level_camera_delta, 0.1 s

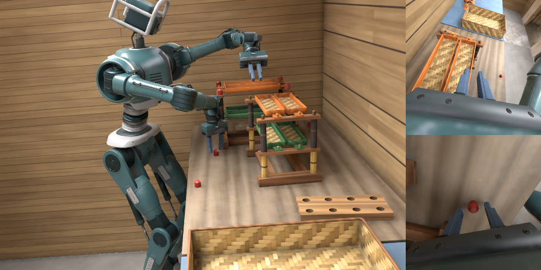R 9 645 1744, 0 100 0, -85 0 -52, 48. L 187 320 1632, 3 62 -78, -100 0 -4, 18. Base. Camera 1478, -2 31 95, 100 8 0

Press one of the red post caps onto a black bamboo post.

R500514500500500500500 L500500500 B500500500
